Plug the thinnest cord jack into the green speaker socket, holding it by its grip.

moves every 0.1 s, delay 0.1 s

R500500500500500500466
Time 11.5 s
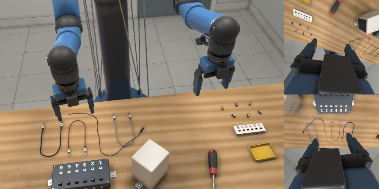C546 R446688405500600500405500468094e433653480 L557675422500600500405500468094e541639497

R503501502500496500500
R508502505500490500500
R515504508500482500500
R520506510500475500500 L500499501
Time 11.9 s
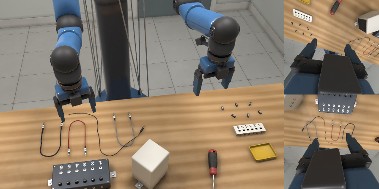C546 R448688406500600500409500458084e434653481 L557675421500600500405500468094e541639497

R525508512500469500500
R528509514500465500500
R529509515500464500500
R530509515500463500500
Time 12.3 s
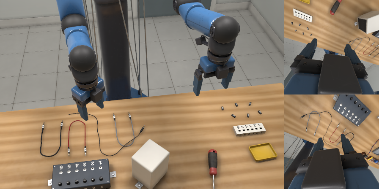C546 R460692412500600500440500420060e437655485 L557675422500600500405500468094e541639497

R530509515500463500500
R529510515500463499500
R529510515500463499500
R529510515500463500500
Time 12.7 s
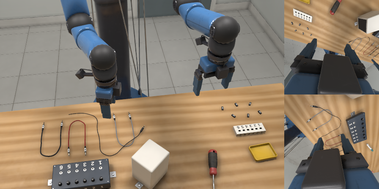C546 R473697418500600500493500400060e441657489 L557675422500600500405500468094e541639497

R530510515500463500500
R529511515500463500500
R528512514500463500500
R528513515500463500500
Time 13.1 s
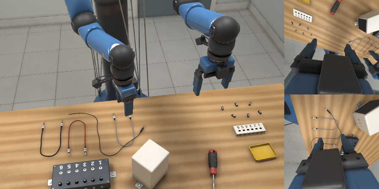C546 R486702425500600500549500413060e445657492 L557675422500600500405500468094e541639497

R526512513500466499500
R521512511500471499500
R516509508500478500500
R511506505500485500500
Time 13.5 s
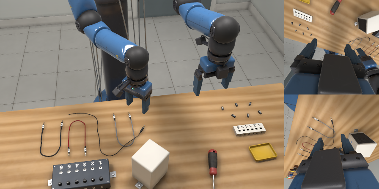C546 R497707430500600500584500446060e449657494 L557675422500600500405500468094e541639497

R506504503500492499500
R502502502500497499500
R500500501
R500499500
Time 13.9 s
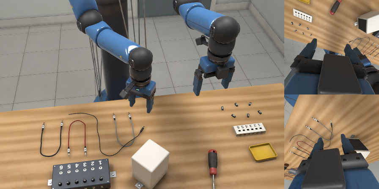C546 R499709431500600500590500456060e450657494 L557675422500600500405500468094e541639497

hold
R500502500 L500502500
R500508500e501508499 L500508500e500508500
R500516500e501517499 L500516500e500517500
R500522500e500521500 L500522500e500522500
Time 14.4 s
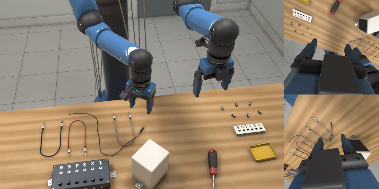C546 R499712431500600500590500456060e450658494 L557678422500600500405500468094e541640497

R500526500e500520500 L500526500e500522501
R500523500e500520500 L500524500e500521501
R500520500e500520500 L500520500e500520500
R500518500e500520500 L500518500e500520500
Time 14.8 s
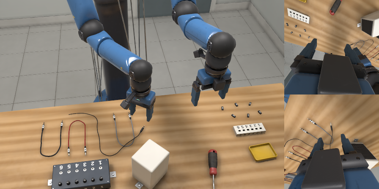C546 R499722431500600500590500455060e450667494 L557689421500600500405500468094e541650497

R499519501e500520500 L500519501e500520500
R499519501e500520500 L500518501e500520500
R500516500e501519499 L500516500e500519499
R500509500e501516499 L500510500e500515498
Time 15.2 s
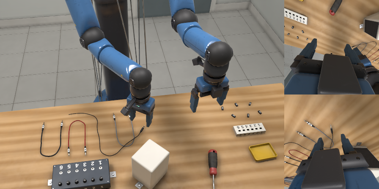C546 R499731431500600500590500455060e450676494 L557697422500600500405500468094e541658497

hold
hold
hold
L499500501
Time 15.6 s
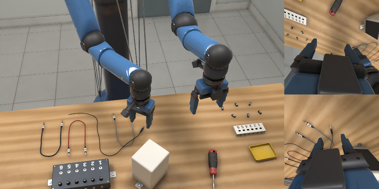C546 R499732431500600500590500455060e450680494 L557699421500600500405500468094e541662497

hold
R500504500500500500466
R501512499
R501518499
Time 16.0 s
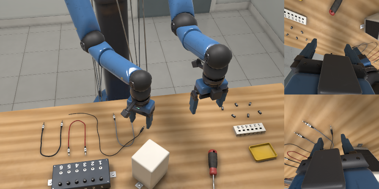C546 R499734431500600500590500455060e450680494 L557699422500600500405500468094e541662497

R500521500500501501500 L500500500
R500522500
R500518500500500500500
R500513500
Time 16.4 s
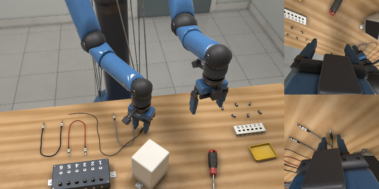C546 R499743431499600500589501455029e451680494 L557699422500600500405500468094e541662497

R500508500
R500504501
R500502501
hold
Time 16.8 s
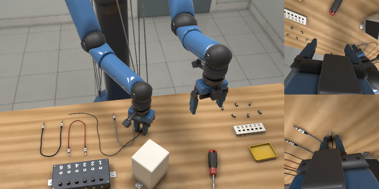C546 R500746431500600500589500455026e451680493 L557699421500600500405500468094e541662497

R499500500500500500474
hold
hold
hold
R500500501
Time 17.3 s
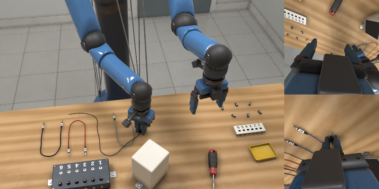C546 R499746431500600500589500455009e451680494 L557699422500600500405500468094e541662497

hold
hold
hold
R500492500500504500500
R500483499500510500500
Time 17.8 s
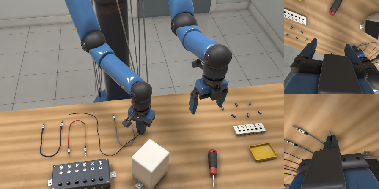C546 R499746431500600500589500454006e451680494 L557699421500600500405500468094e541662497

R499475495500519500500
R497471490500527500500
R493475479500532500500
R490482469500535500500
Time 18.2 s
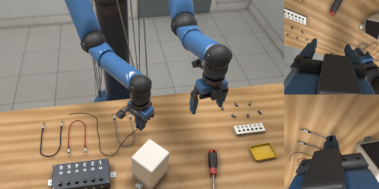C546 R498735427500600500569500428006e451679493 L557699422500600500405500468094e541662497

R489490465500535500500
R490496466500532500500
R492499473500525500500
R493499480499518500500
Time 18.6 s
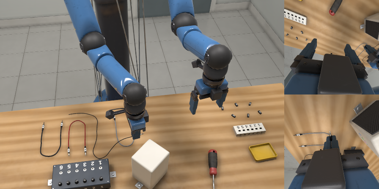C546 R494731413500600501525501403006e452674482 L557699421500600500405500468094e541662497

R496498488499511500500
R498498495500506500500
hold
R500500500
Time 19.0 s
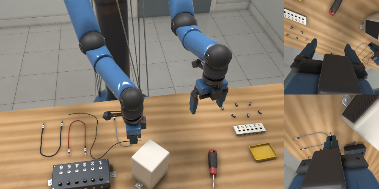C546 R492731408500600500510500400006e453671478 L557699422500600500405500468094e541662497

hold
hold
hold
R499500498500504500500
R499500496500510500500
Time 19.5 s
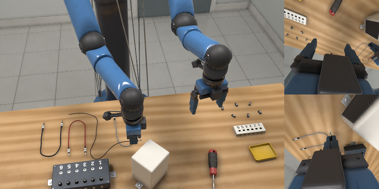C546 R492731408500600500509500400006e453670477 L557699422500600500405500468094e541662497

R498499494500515500500
R498499492500519500500
R498499490500523500500
R497500489500526501500
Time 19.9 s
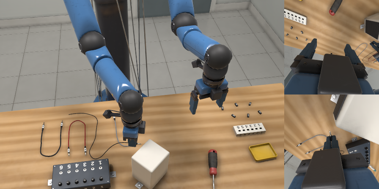C546 R491731405500600501484501401006e453669475 L557699422500600500405500468094e541662497

R497500489499526500500
R498499489499525500500
R500499489500523500500
R502499489500519500500
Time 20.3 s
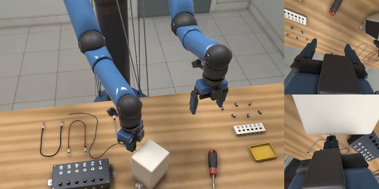C546 R490731400500600500447500415006e454665471 L557699422500600500405500468094e541662497

R503500492500511500500
R503499494
R502499497
R501500499
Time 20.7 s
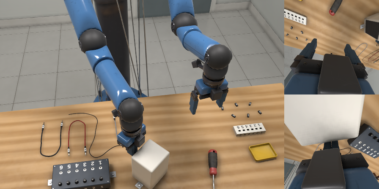C546 R492731396500600500436500423006e456661467 L557699421500600500405500468094e541662497

R501500500
hold
R500499500
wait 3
R501500500
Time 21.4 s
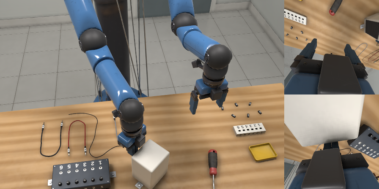C546 R492731396500600500436500423006e456660466 L557699421500600500405500468094e541662497

R502500499
R503499498
R503499497
R504500497
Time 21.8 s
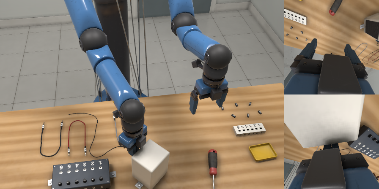C546 R493731395500600500436500423006e457659465 L557699422500600500405500468094e541662497

R505500497
R505500496
R506500495
R506500495
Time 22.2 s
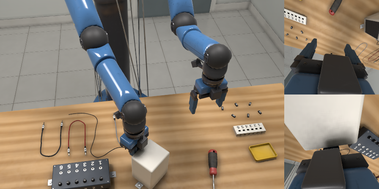C546 R494731394499600501436500423006e458655463 L556699422500600500405500468094e541662497

R507500495
R507500494
R508500494
R507500494 L501501498
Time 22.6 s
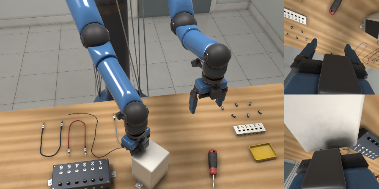C546 R495731393499600501436500423006e460651461 L556698422500600500405500468094e541662497

R506500495
L501501499
hold
R507500494
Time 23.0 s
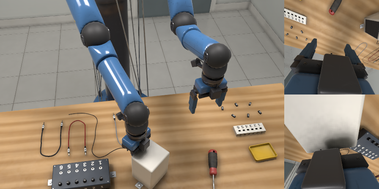C546 R495731393499600501436500423006e461649459 L556698422500600500405500468094e541662497

hold
hold
hold
R505500496
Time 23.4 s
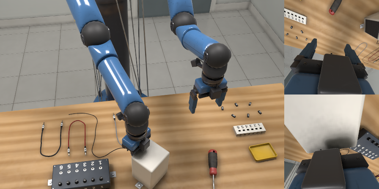C546 R495731393498600502436500423006e461648459 L556698422500600500405500468094e541662497

R503500498
R501500499
R500500501
L501500501
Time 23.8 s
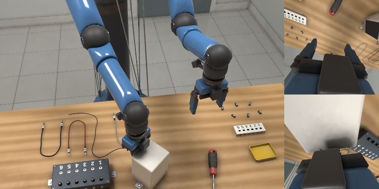C546 R495731393499600501436500423006e460653461 L557699421500600500405500468094e541662497

hold
R499499501 L499499501
hold
L499500500
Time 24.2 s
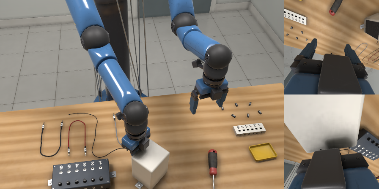C546 R495731393500600500436500423006e459654462 L557699422500600500405500468094e541662497

hold
R500499501500500500540 L501499501
R501499501500500500540
R501499500500500500540
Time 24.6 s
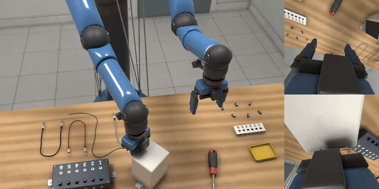C546 R495731393500600500436500423006e459654462 L557699421500600500405500468094e541662497

R501499499500500500538
R500500499 L499500500
R500500500 L499500500
R500498500
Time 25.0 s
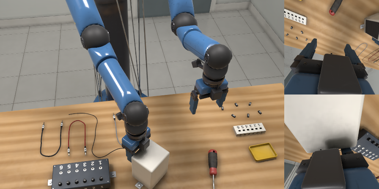C546 R495731393500600500436500423050e459653462 L557699422500600500405500468094e541662497

R498491502
R495483504
R490476508
R485471513
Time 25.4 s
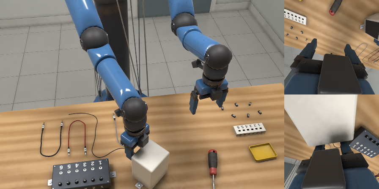C546 R494726394500600500436500423050e458656464 L557699421500600500405500468094e541662497

R480474517
R479479518
R483486515
R488491510
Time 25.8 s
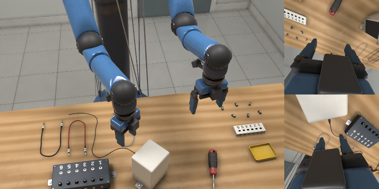C546 R486715401500600500436500423050e452667472 L557699422500600500405500468094e541662497

R494496505
R498499501
hold
hold
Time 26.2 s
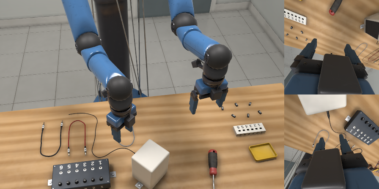C546 R484713403500600500436500423050e450669474 L557699422500600500405500468094e541662497

hold
hold
hold
hold
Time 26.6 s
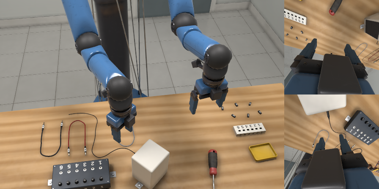C546 R483713403500600500436500423050e450669474 L557699422500600500405500468094e541662497

hold
hold
hold
hold
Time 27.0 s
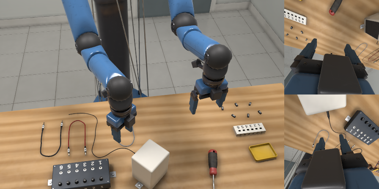C546 R484713403500600500436500423050e450669474 L557699422500600500405500468094e541662497

done
